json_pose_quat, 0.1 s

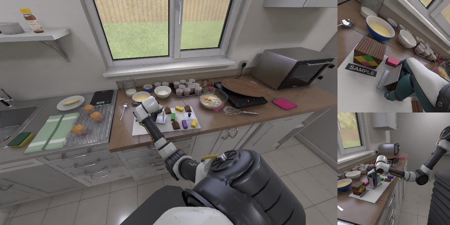R 545 -337 964, 3 3 -100, 68 -73 0, 45, tips 15 6 124, 15 88 125, 6 43 74, -10 40 66, -22 40 58. Base. Head -40 43. Camera 58 -57 1527, 55 -47 -69, -64 -77 0
{"arm": {"position": [0.545, -0.337, 0.964], "rotation": [0.007, -0.930, -0.368, -0.019], "gripper": 0.045, "thumb": [0.015, 0.006, 0.124], "index": [0.015, 0.088, 0.125], "middle": [0.006, 0.043, 0.074], "ring": [-0.010, 0.040, 0.066], "little": [-0.022, 0.040, 0.058]}, "base": [0.000, 0.000, 0.000], "head": [-0.698, 0.754]}

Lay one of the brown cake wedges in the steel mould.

{"arm": {"position": [0.545, -0.337, 0.969], "rotation": [0.004, -0.930, -0.368, -0.009], "middle": [0.006, 0.043, 0.073], "little": [-0.022, 0.039, 0.059]}}
